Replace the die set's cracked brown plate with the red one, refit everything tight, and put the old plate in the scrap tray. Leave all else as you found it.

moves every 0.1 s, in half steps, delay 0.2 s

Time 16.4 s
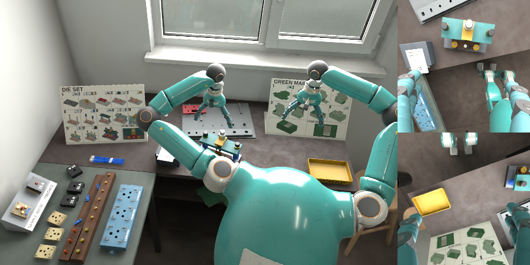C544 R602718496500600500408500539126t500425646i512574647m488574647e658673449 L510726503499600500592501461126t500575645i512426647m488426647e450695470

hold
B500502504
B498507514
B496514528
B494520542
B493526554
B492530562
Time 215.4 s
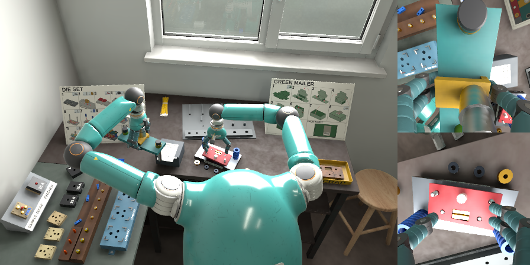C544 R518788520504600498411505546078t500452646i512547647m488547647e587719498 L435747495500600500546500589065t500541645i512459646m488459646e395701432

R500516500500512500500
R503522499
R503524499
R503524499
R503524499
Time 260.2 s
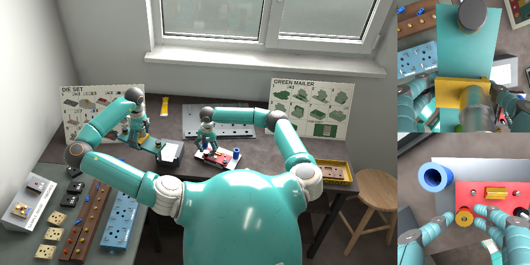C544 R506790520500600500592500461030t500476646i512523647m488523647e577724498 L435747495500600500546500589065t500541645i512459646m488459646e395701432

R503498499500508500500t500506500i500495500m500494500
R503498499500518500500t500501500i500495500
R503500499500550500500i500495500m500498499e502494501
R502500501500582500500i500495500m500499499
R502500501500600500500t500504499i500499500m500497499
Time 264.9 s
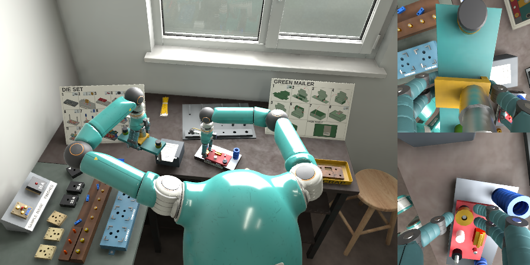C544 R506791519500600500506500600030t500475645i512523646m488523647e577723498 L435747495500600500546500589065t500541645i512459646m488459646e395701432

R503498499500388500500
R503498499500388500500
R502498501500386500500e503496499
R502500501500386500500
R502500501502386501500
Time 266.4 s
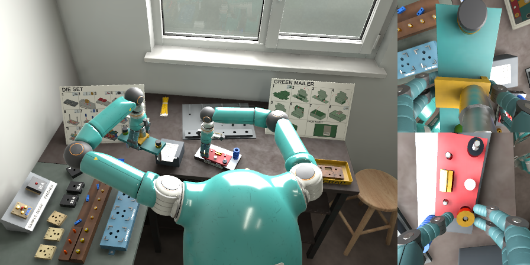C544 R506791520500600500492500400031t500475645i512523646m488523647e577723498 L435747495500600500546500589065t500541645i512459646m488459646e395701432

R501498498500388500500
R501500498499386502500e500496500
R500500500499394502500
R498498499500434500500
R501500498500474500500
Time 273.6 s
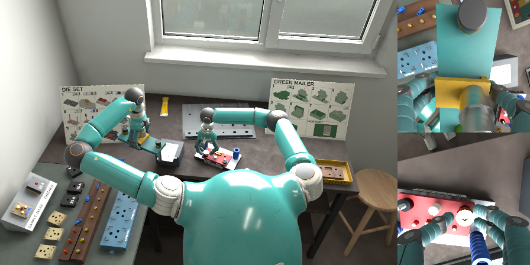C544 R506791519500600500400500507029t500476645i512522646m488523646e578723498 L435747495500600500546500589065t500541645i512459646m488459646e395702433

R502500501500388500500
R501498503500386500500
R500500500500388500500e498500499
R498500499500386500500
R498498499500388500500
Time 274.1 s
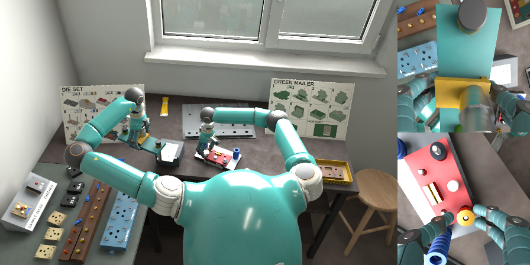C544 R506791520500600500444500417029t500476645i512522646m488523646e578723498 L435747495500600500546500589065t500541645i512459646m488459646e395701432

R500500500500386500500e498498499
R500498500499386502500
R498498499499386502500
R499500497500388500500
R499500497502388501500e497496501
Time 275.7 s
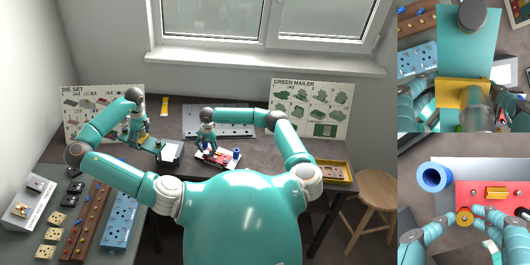C544 R506791520500600500591500459022t500480646i512519646m488520646e577723498 L435747495500600500546500589065t500541645i512459646m488459646e395701432

R503500499500582500500t500502499i500501500m500501500e502496501
R503498499500602500500t500509498i500498500m500496499
R501498498500608500500t500513496i500496498m500492498
R501500498500612500500t500510497m500493498
R502500496500614500500t500510496i500494497m500492497e500496500
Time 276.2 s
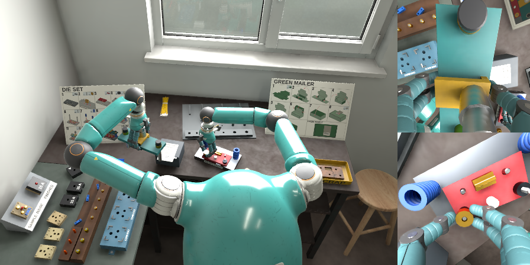C544 R506791520499600500549500413020t500481646i512517646m488519647e577723498 L435747495500600500546500589065t500541645i512459646m488459646e395701432

R502500496500612500500t500511496i500493498m500490497
R501498498500614500500
R501498498500614500500
R499500497500612500500t500513495i500492497m500489497e497496501
R498500499500614500500t500514494i500491497m500488496
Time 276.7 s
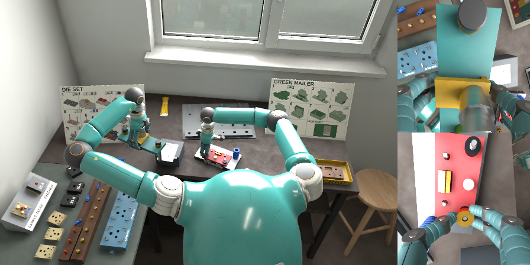C544 R506791520499600500441500419018t500482645i512516646m488519646e578724498 L435747495500600500546500589065t500541645i512459646m488459646e395701432

R500498500500614500500t500516493i500490496m500487495
R500498500500614500500
R500500500500614500500e496496500
R499498502500614500500
R499498502500614500500
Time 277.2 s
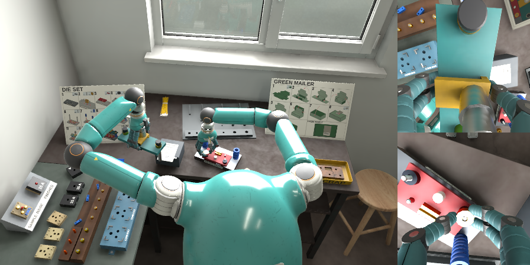C544 R506791519499600500400499500017t500482645i512515646m488518646e578723498 L435747495500600500546500589065t500541645i512459646m488459646e395701432

R499500502500616500500e498498499
R501498503500614500500
R501498503501614498500
R501500503501614498500
R501498503500614500500e500496500
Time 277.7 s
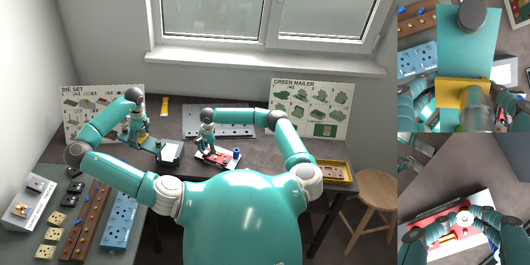C544 R506791519499600500449500586017t500482645i512515646m488518646e577723498 L434747495500600500546500589065t500541645i512459646m488459646e395701432

R503498503500614500500
R504500502500614500500
R504500502501614498500e500498500
R504498502501614498500
R504498502500614500500
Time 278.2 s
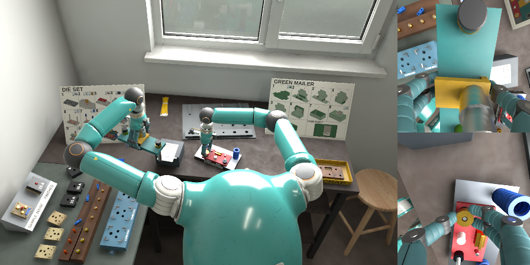C544 R505791519499600500549501587017t500483645i512515645m488518646e577723498 L434747495500600500546500589065t500541645i512459646m488459646e395701432

R504498500500616500500e502498501
R504498500500608500500
R501498498500466500500i500493498
hold
Rt500515494i500497499m500485495
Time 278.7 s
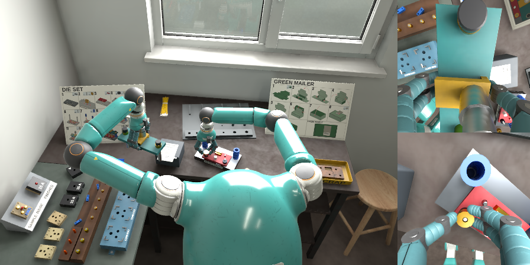C544 R505791521499600501599501514015t500483645i512511644m488519646e577723498 L434747495500600500546500589065t500541645i512459646m488459646e395701432

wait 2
Rt500509497i500498499m500491497
Rt500501500i500499500m500498500
R504496495t500499500i500501500m500501500
R505492493t500498500i500503500m500502500
R508482492t500497500i500504500m500504500
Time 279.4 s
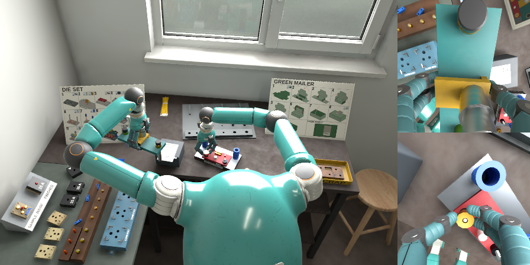C544 R505791520499600500589501545018t500481646i512513645m488520647e577724498 L435747495500600500546500589065t500541645i512459646m488459646e395701432

R515472491500492500500t500496499i500507500m500505500
R530470487500466500500t500496499i500508500m500502500
R545478482500438500500t500497500i500506501
R553490479500418500500
R553496477499410502500e557492499
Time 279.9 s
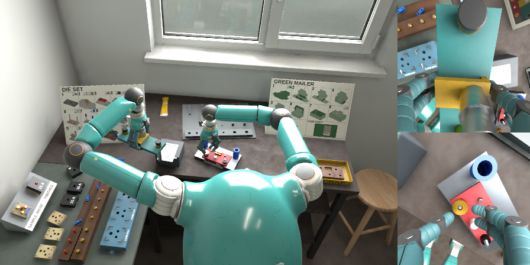C544 R511785517499600500576501565031t500475645i512522646m488524647e584721498 L435747495500600500546500589065t500541645i512459646m488459646e395701432

R553498477497408501500i500501500e554490497
R556498476498408499500
R556502476500408500500
R553498477500408500500
R555498478500408500500
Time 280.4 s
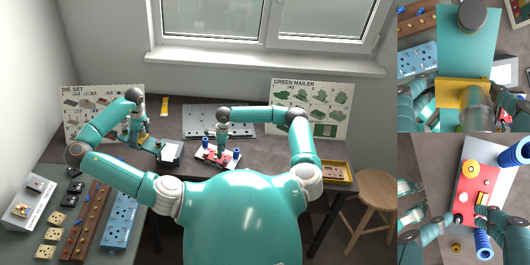C544 R525785511499600499502501600032t500475645i512524646m488524647e599719497 L435747495500600500546500589065t500541645i512459646m488459646e395701432

R555498478500408500500e551492487
R555500478500408500500e552490485
R554498475500406500500e551492483
R554500475498408499500e552494481
R553498477500408500500e548492479
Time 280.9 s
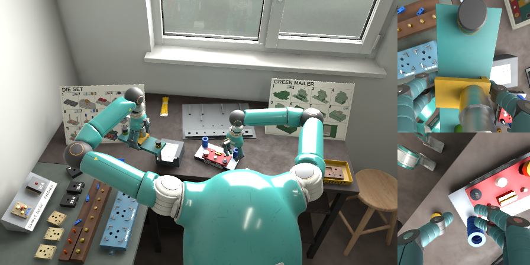C544 R540785505500600500426500567032t500475645i512524646m488524647e613718493 L435747495500600500546500589065t500541645i512459646m488459646e395701432

R553504477499408502500e549496477
R553506479499408502500e552496475
R547520481500408500500e540504478
R535534485500410500500e529512484
R519540491500420500500e514516493
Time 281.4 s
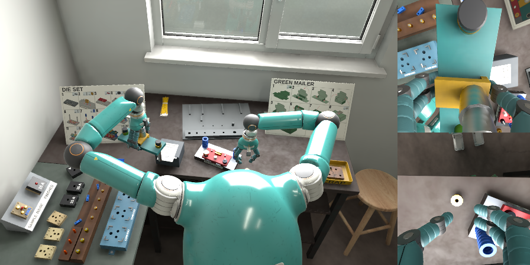C544 R554787500499600500401499489032t500475645i512524646m488524647e627717487 L435747495500600500546500589065t500541645i512459646m488459646e395701432

R509536495500436500500
R503520499500464500500
hold
hold
hold
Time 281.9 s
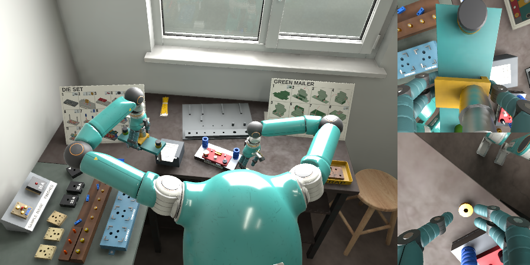C544 R556794499500600499417500445032t500475645i512524646m488524647e628720486 L435747495500600500546500589065t500541645i512459646m488459646e395701432

R498508499
R496518498
R498526499
R498526499
R500524500
R501520498502500501500
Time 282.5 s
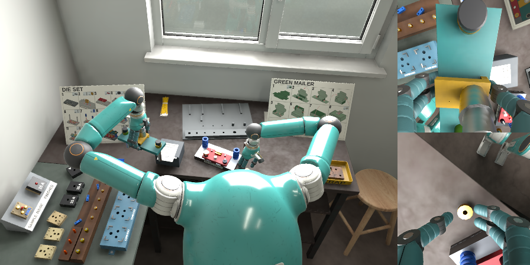C544 R556798499500600499416500445032t500475645i512524646m488524647e627723487 L435747495500600500546500589065t500541645i512459646m488459646e395701432

hold
R501504498
hold
hold
Rt500504500i500497500m500496500
Rt500505500i500496500m500495500
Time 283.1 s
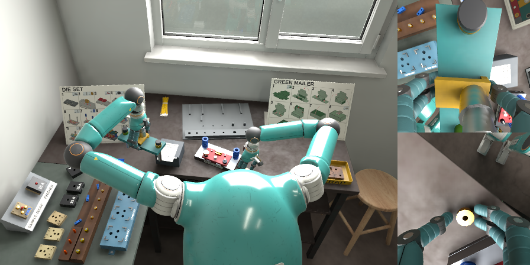C544 R555802499500600500416500445032t500475645i512524646m488524647e627725487 L435747495500600500546500589065t500541645i512459646m488459646e395701432

Rt500505500m500495500
Rt500505500i500496500m500495500
Rt500505500i500496500m500495500
Rt500499500i500496501m500500499
Ri500496500m500500499
Rt500507498i500497499m500494498
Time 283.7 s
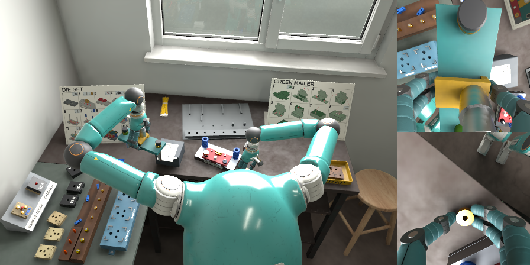C544 R555802499500600500416500445021t500481646i512518646m488519647e627725487 L435747495500600500546500589065t500541645i512459646m488459646e395701432

Rt500515495i500494497m500489497
hold
hold
Rt500511496i500494498m500489497
hold
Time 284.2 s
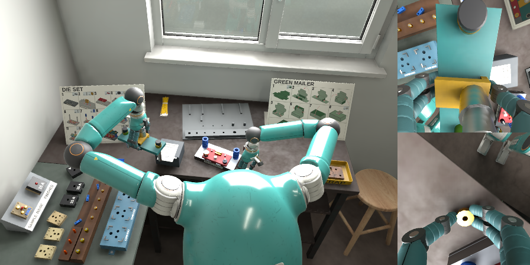C544 R555802499500600500416500445018t500482645i512517646m488519647e627725487 L435747495500600500546500589065t500541645i512459646m488459646e395701432

hold
R500482500
R500464500500494500500
R500452500499466502500
R500448500499434502500
R493448501500416500500t500513495i500492497m500487495e492466503
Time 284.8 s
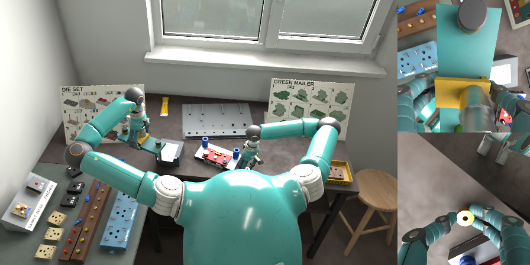C544 R555797499500600500419500441018t500482645i512517646m488519647e628722487 L435747495500600500546500589065t500541645i512459646m488459646e395701432

R482452505502408501500t500514494i500491497m500486495e483470508
R469466511502404501500t500516493i500490496m500485494e470482515
R460480513500404500500
R452490516500406500500t500515494
R450498515499406502500i500491497
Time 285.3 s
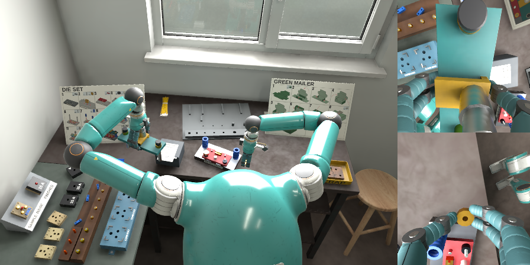C544 R550785501499600500486500401018t500483645i512516646m488518647e622716489 L435747495500600500546500589065t500541645i512459646m488459646e395701432

R450498515501404503500
R452498516502404501500e448502519
R452500516502406501500e449500517
R452500516502408501500e450502515
R457500514502418501500e456504511
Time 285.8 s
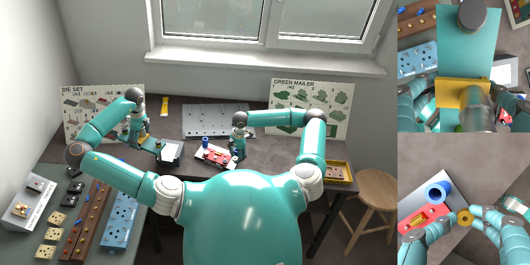C544 R535785506499600500574500432018t500483645i512516646m488518647e609717495 L435747495500600500546500589065t500541645i512459646m488459646e395701432

R465500511502432501500
R480500507499460502500
R495500502499484502500
hold
hold
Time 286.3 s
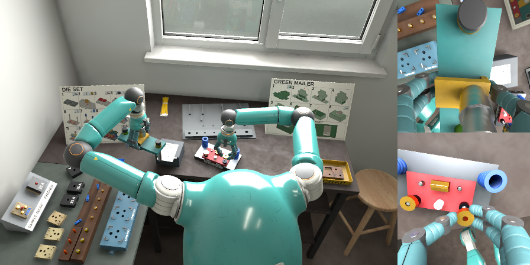C544 R528785508499600499597500475018t500483645i512516646m488518647e602719497 L434747495500600500546500589065t500541645i512459646m488459646e395701432

hold
R501500498
R501504498
R500508500
R500510500498500499500
R500510500
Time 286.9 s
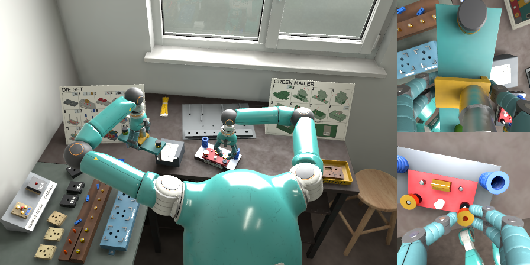C544 R528786509499600500597501475018t500483645i512516646m488518647e602719497 L435747495500600500546500589065t500541645i512459646m488459646e395701432

R502510501
R502510501
R501510498
R501510498
hold
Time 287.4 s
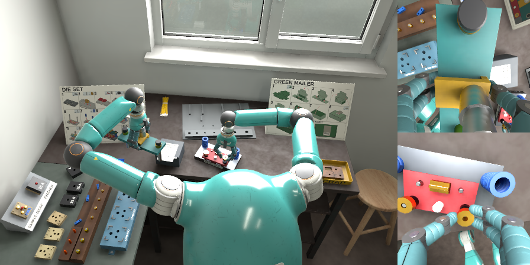C544 R528788509499600499597500475018t500483645i512516646m488518647e601721497 L435747495500600500546500589065t500541645i512459646m488459646e395701432

hold
hold
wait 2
R502498501503502499500
R502498501503508499500m500484494
R502498501502518501500
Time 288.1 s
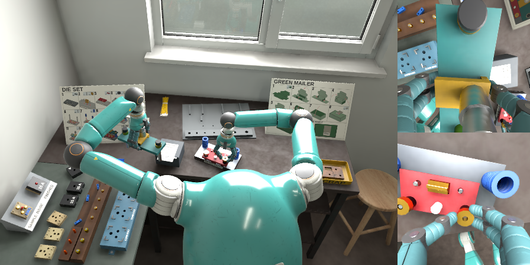C544 R528790509500600499597500475018t500483645i512516646m488518646e601721497 L435747495500600500546500589065t500541645i512459646m488459646e395701432

R502498501502538501500
R502498501500560500500
R504498502500582500500e500496500
R504498502500598500500
R504498502500606500500
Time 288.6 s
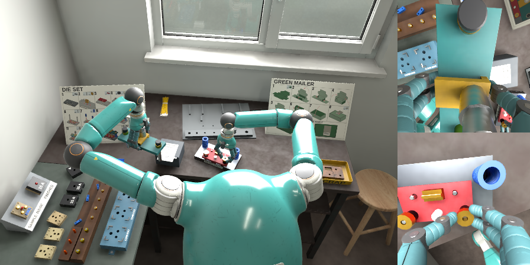C544 R528790509499600500577500437017t500483645i512516646m488518646e601721497 L435747495500600500546500589065t500541645i512459646m488459646e395701432

R506498502500610500500e504500500
R506498501500608500500
R504498500501608498500
R504498500501608498500e503498499
R505498498500608500500
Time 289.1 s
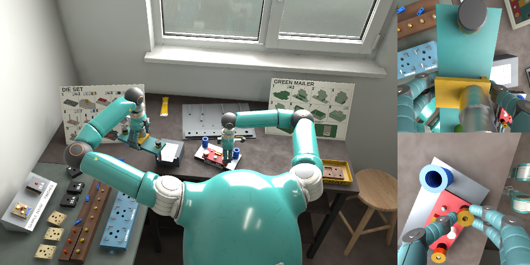C544 R529790509499600500491500400017t500483645i512516646m488519646e602722497 L434747495500600500546500589065t500541645i512459646m488459646e395701432

R505498498500608500500
R505500498501608498500e500500500
R503500497501610498500
R503498497500610500500
R503498497498608499500e500500500
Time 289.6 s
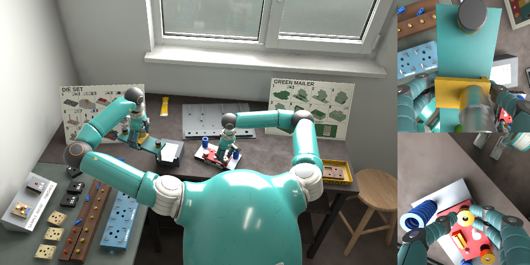C544 R529790508499600500412500452017t500483645i512516646m488519646e603722496 L434747495500600500546500589065t500541645i512459646m488459646e395701432

R502500496498608499500
R501500498501610498500
R501498498501608498500e500500500
R501498498500608500500
R501500498500608500500
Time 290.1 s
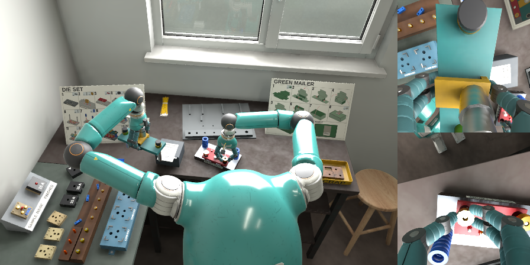C544 R528790507499600500417500556018t500483645i512516646m488519646e602723496 L435747495500600500546500589065t500541645i512459646m488459646e395701432

R501500498500608500500e497500501
R500498500498608499500
R500498500498610499500
R500500500500608500500
R500500500500608500500e496500500
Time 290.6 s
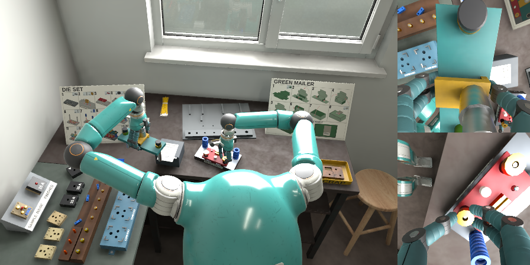C544 R528790507499600500492500600018t500483645i512516646m488518646e602724497 L434747495500600500546500589065t500541645i512459646m488459646e395701432

R499498502498606499500
R499498502498608499500
R501500503500608500500
R501500503500606500500e500500500
R501498503500600500500
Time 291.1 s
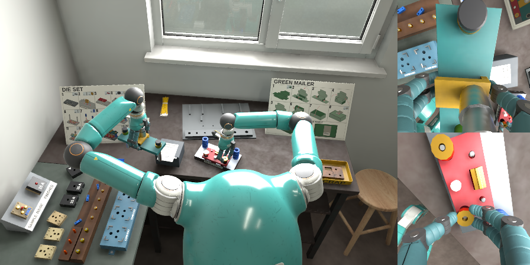C544 R527790508499600500579501562017t500483645i512516646m488518646e601725497 L435747495500600500546500589065t500541645i512459646m488459646e395701432

R502498501500564500500
R500498500500524500500
hold
hold
R503500499500498500500t500511496i500494498m500487495
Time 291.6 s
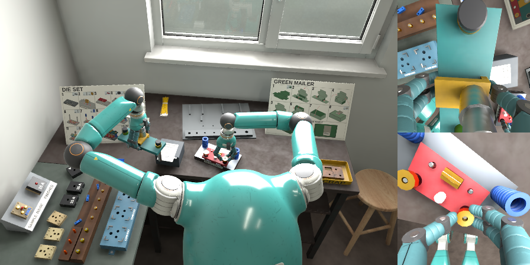C544 R528790508499600499598501518017t500483645i512516646m488518646e601725497 L435747495500600500546500589065t500541645i512459646m488459646e395701432

R503500499500488500500t500504499i500498500m500496499
R503500497502452501500t500499500i500501500m500501500
R503500497502412501500t500498500i500502500m500503500
R503500497500392500500t500498500i500503500m500504500
R503500497500388500500t500498499i500504500m500504500e500492500
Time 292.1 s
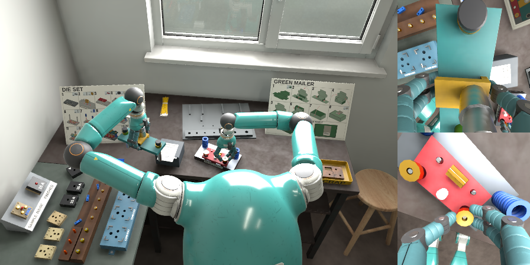C544 R528790508499600500581500559023t500479646i512518646m488520646e602725496 L435747495500600500546500589065t500541645i512459646m488459646e395701432

R503500497500388500500m500502500
R501498498500388500500
R502500496500386500500
R503500499499386502500e502492501
R503500499499388502500t500499500
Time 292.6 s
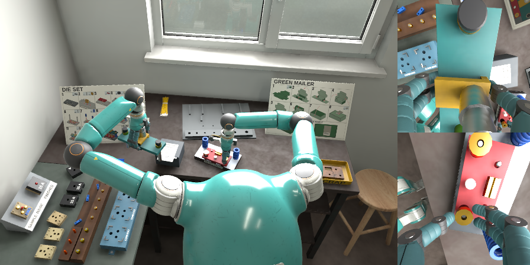C544 R528790508500600500500500600027t500478645i512521646m488523646e602724496 L435747495500600500546500589065t500541645i512459646m488459646e395701432

R503498499500388500500i500501500
R502498501502388501500t500499500
R502500501500388500500i500501500e500494500
R502498501500388500500t500499500
R502498501499388502500i500501500
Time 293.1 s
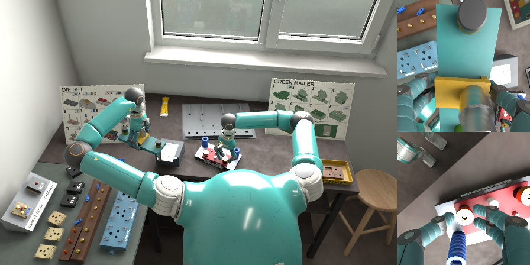C544 R529790508500600500414500551029t500477645i512522646m488523646e602723497 L435747495500600500546500589065t500541645i512459646m488459646e395701432

R502500501499388502500
R502500501500386500500e500494500
R502498501502386501500
R500498500502386501500
R500500500500388500500
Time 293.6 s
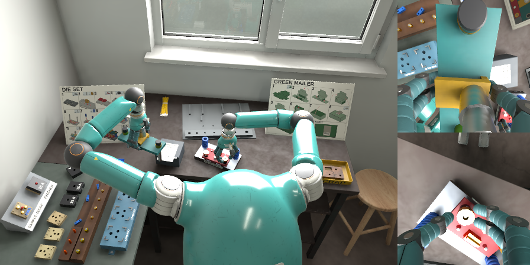C544 R529790508499600500412500452030t500476645i512523646m488523646e602722497 L435747495500600500546500589065t500541645i512459646m488459646e395701432

R500500500500388500500e497494501
R500500500500388500500
R500500500500386500500
R500498500499388502500
R500498500499388502500e500494500
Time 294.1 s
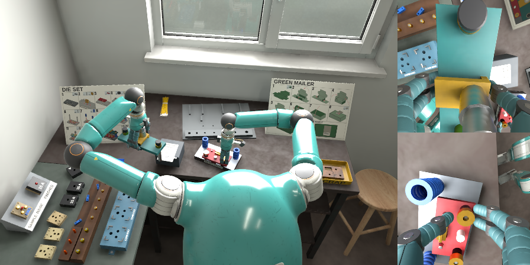C544 R528790509500600500507500400030t500476645i512523646m488523646e602722497 L435747495500600500546500589065t500541645i512459646m488459646e395701432

R501500498500388500500
R499500497502388501500
R499500497502386501500
R499498497500394500500e500494500
R499498497500432500500
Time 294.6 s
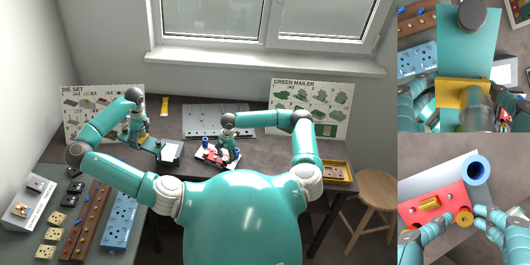C544 R528790509500600500584500446030t500476645i512523646m488523646e602722497 L435747495500600500546500589065t500541645i512459646m488459646e395701432

R500498500
hold
hold
Rt500503500i500497500m500496500
R501500498499502502500t500504500i500496500m500495500
R501500498499508502500t500504500i500496500
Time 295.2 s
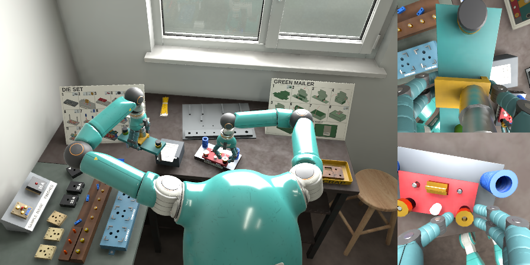C544 R528790509500600500596500473030t500476645i512523646m488523646e601721497 L435747495500600500546500589065t500541645i512459646m488459646e395701432

R503500499500520500500t500504500i500496500m500495500
R503500499501550498500t500499500i500496500m500499500
R503500499500580500500i500496500m500501500
R501498498500598500500i500496500e500498500
R502498501500608500500i500496500
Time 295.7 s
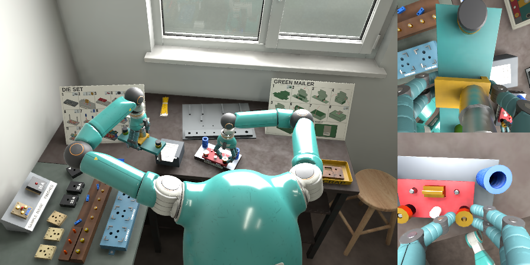C544 R528790508500600500586500449022t500479645i512517646m488519647e602722497 L435747495500600500546500589065t500541645i512459646m488459646e395701432

R501500498500614500500t500503499i500499499m500497499
R499500497500614500500t500509497i500495497m500492497e500500500
R499498497500612500500t500515495i500491496m500487496
R498498499500612500500t500514495i500489496m500487496
R498498499500614500500m500487496
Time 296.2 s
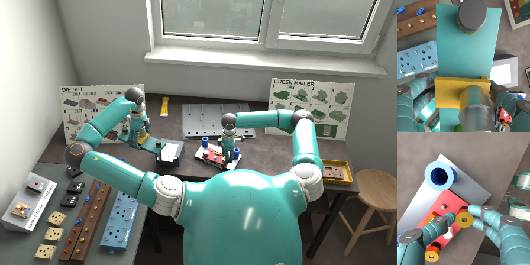C544 R529790508500600500503500400018t500481644i512514646m488519646e602722497 L435747495500600500546500589065t500541645i512459646m488459646e395701432

R497498501500614500500t500513495m500486495e497498501
R497498501500612500500
R497498503500614500500
R498498504500614500500
R498498504503614499500e498498499
